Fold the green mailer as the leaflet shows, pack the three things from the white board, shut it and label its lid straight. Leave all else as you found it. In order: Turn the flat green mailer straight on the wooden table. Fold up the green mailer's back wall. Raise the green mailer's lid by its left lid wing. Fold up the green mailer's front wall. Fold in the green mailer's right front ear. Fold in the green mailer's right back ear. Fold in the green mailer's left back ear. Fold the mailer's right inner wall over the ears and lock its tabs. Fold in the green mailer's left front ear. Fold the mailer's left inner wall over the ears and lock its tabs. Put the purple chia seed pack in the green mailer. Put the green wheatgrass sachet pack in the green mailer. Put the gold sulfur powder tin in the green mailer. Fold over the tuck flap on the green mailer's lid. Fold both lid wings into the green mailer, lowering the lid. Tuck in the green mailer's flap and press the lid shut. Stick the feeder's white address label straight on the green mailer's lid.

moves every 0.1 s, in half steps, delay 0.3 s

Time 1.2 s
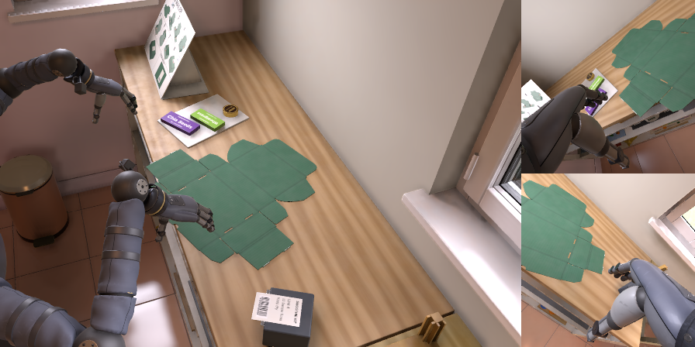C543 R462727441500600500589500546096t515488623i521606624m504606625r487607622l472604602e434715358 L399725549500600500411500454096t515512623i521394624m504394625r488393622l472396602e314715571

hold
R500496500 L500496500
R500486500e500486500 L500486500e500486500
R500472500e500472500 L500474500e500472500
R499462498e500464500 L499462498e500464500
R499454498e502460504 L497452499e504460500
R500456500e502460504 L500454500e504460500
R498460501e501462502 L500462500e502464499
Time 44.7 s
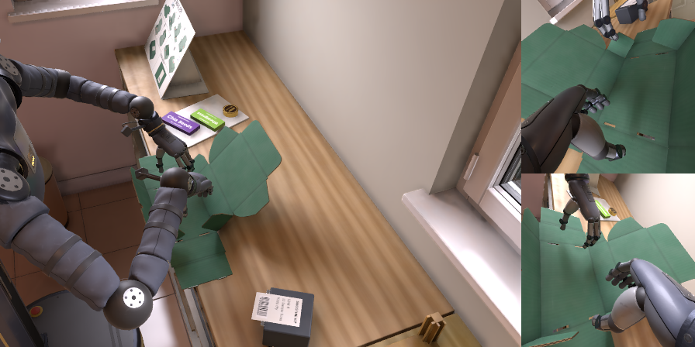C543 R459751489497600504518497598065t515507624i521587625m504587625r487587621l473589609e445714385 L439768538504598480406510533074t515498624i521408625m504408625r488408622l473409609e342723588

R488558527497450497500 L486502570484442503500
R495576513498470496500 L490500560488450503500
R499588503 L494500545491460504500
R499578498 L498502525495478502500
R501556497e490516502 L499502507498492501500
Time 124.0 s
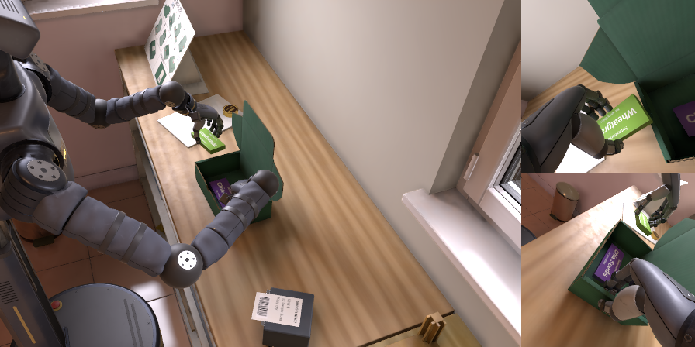C543 R495765492500600499455501589007t515534625i521555626m504556625r487554621l472553609e465716407 L470752555500600501417500445050t515489624i521423625m504424625r487425621l473427609e385741567

Rt500508498i499496499 L545506407499514498500e556470483
L536530424499510498500e538476492
L524568447t502486499i499508499r500501500e511500482
L514584467
Rt500507498 L507574486
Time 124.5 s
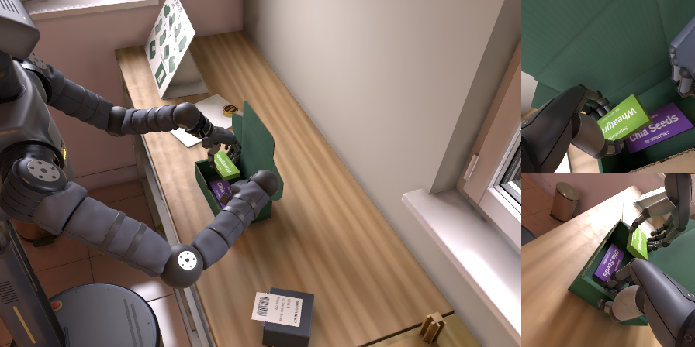C543 R495765492500600500455501589007t515534624i521556626m504556625r487554621l472553609e465716407 L483753529500600501410500456050t515489624i521423625m504424625r487425621l473427609e399737559

L501554497
Rt500506499i500497499 L498530501
Rl499499500 L498516501
Rt501505499
hold
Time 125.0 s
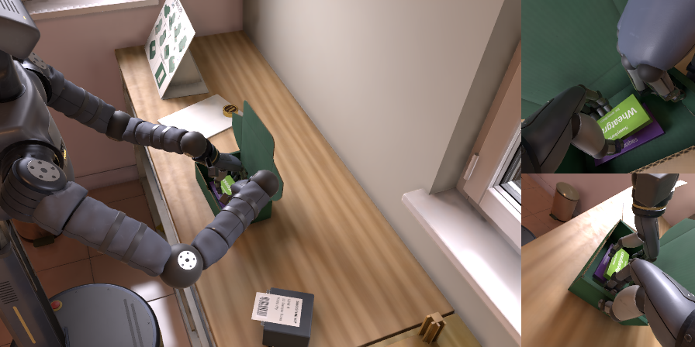C543 R495765492500600499455501589007t515534624i521555626m504556625r487554621l472553609e465716407 L487771521500600501409501458050t516489625i521424625m504424625r487426621l473427609e398740554

Rt501504499i500498499m500501500r501499500l501499500 Lt500486498m500503500
Rt500503499
Lt500493500i500504500m500502500
Rt501504499 L498510501t500500501i500499500m500501500
Rt501507498i500497499m500499500l500500499 L498508501t500501500i500498500m500499500r500499500l500498500
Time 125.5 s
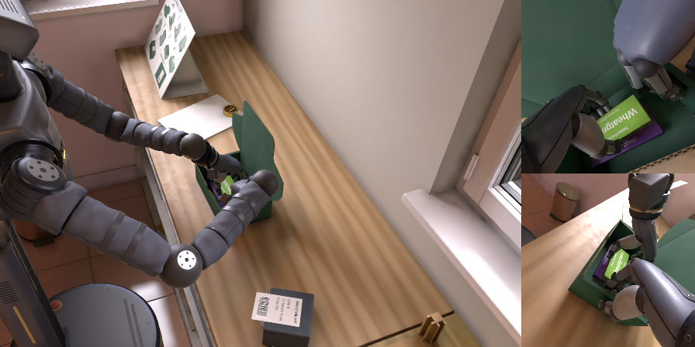C543 R495765492500600500455501589007t515534625i521555626m504556625r487554622l471553610e465716407 L487771521501600501409501458050t516489625i521424625m504424625r487426621l473427609e398740554

Rt501508498 Lt500502500i500497500m500497500r500497500l500497500
L496502502t500503500i500496500m500496500r500497500l500495500
Ri500496499 L498496501t500507500i500491500m500490500r500488500l500488500
L499484503t500507500i500488500m500488500r500485500l500483498
Rt501506498l501499500 L501464502t500504500m500490500r500488500l500487498
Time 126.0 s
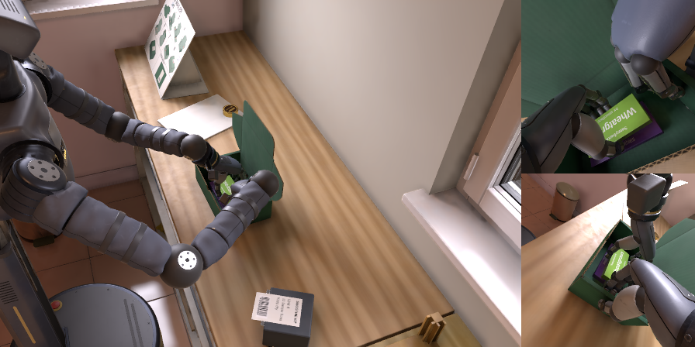C543 R495765492500600500455501589007t515534625i521556626m504556625r488554622l472553609e465716407 L487772521500600501409500458057t516493625i521420625m504421625r487423621l473424609e398740554

Ri499497499 L495442513
L483422534500498500500e506480532
Rt500505499 L465426569500494500500l500499500e487482554
Rt500507499l500499500 L449450600500492500500e458490572
Rt500507498i500496498 L439478618499494503500
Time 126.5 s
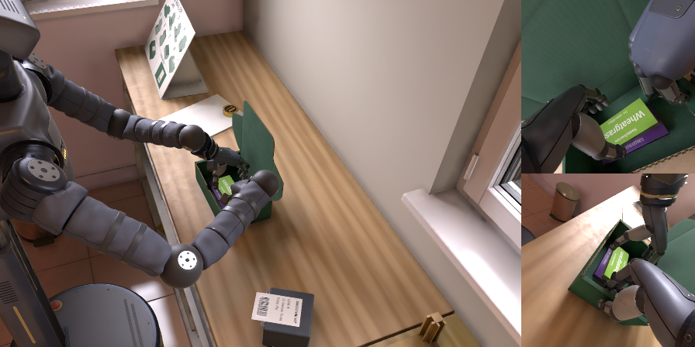C543 R495765491500600500455500589007t515534624i521556626m504556625r488554622l472553609e465716407 L485760524500600500410500457075t515499625i521409625m504409625r487408621l473407608e399738558

L438492620499494503500
Rt501506498i500497499 L440498615500492500500
L440500611500492500500
Rt501508498i500496499 L446502608501494502500e419476559
Rr500498499 L457504603500494500500e428472550
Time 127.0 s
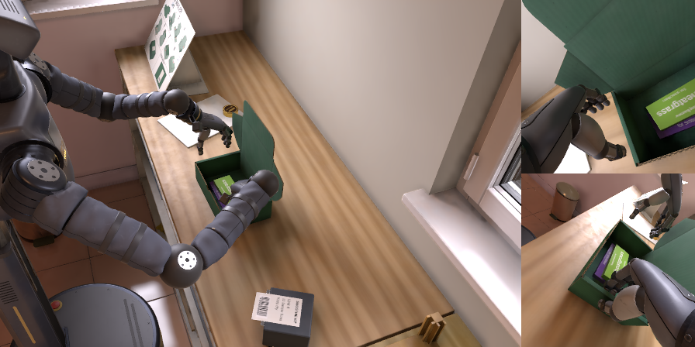C543 R495765492500600499455501589007t515534624i521556626m504556625r488554622l472553610e465716407 L469753555500600500413500451075t515499625i521409625m504409625r487408621l473406608e381736577

L472506603500492500500e443474539
L491512605500492500500
Rt500507498 L511518611500492500500
Rr500499499 L527524617500492500500
L544528621502492499500
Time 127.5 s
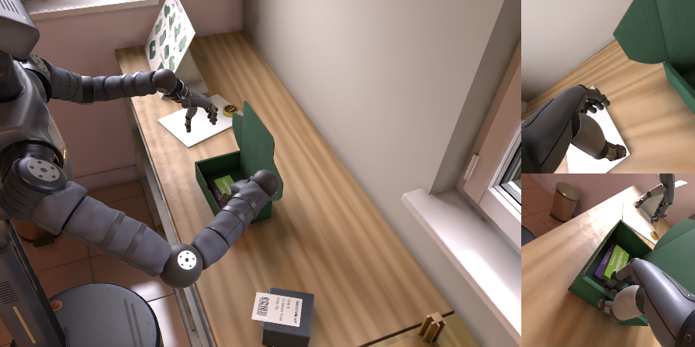C543 R495765492500600500455501589007t515534625i521556626m504556625r488554622l472553610e465716407 L459754581500600500416500446075t515499625i521409625m504409625r487408621l473406608e365730588

Ri499497499 L561532624502492499500
Rr500499500 L569534614502494499500
L570532600502494499500
L567530588502494499500
L548520557
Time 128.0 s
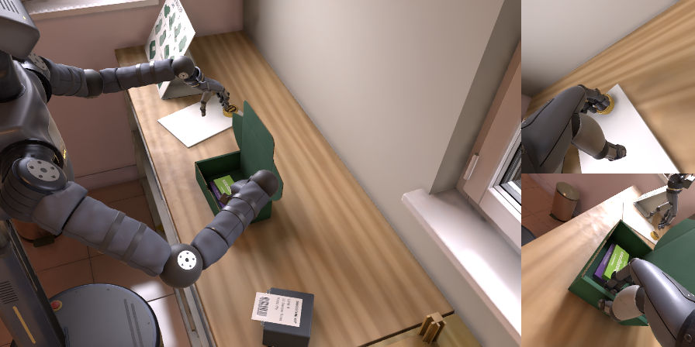C543 R495765492500600499455501589007t515534625i521556626m504556625r488554621l472553610e465716407 L472763617500600499420499440075t515499625i521409625m504408625r487408621l473406608e374725590

L523508521
hold
hold
hold
hold
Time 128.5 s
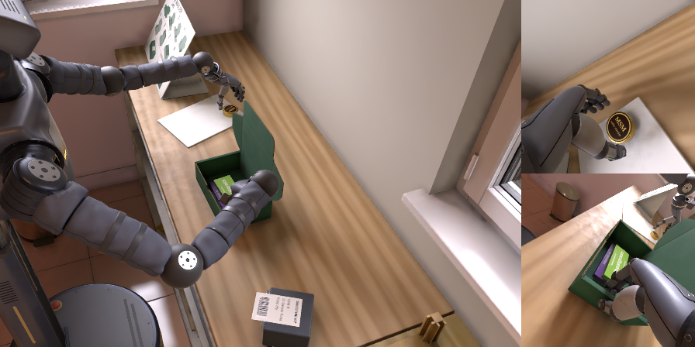C543 R495765492500600500455501589007t515534624i521556626m504556625r488555622l472553610e465716407 L482767630500600500422500438075t515499625i521409625m504408625r487408621l473406608e387721588

L500512500
L500522500
L499526498
L501524497
L501524497
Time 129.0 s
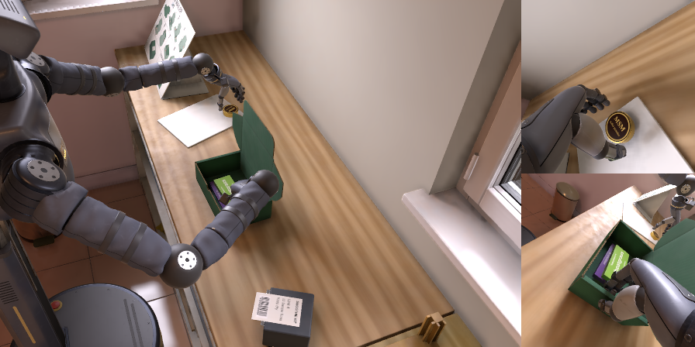C543 R495765492500600500455501589007t515534624i521556626m504556625r488555622l472553610e465716407 L482769630500600500422500438075t515499625i521409625m504408625r487408621l473406608e387721587

L501522497
L500514500
hold
hold
Lt499499500
